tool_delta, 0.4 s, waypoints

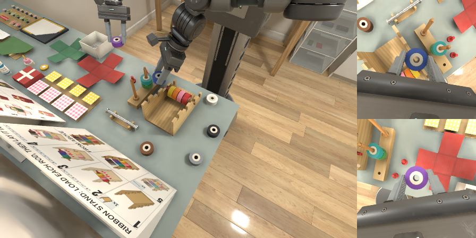R -239 454 671, -5 89 -45, -100 0 10, 48. L -54 455 470, -44 89 -9, -20 0 98, 46. Camera 1437, 3 84 53, 100 -3 0

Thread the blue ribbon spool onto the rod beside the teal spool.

R500500500500500500490 L539570513498500503491
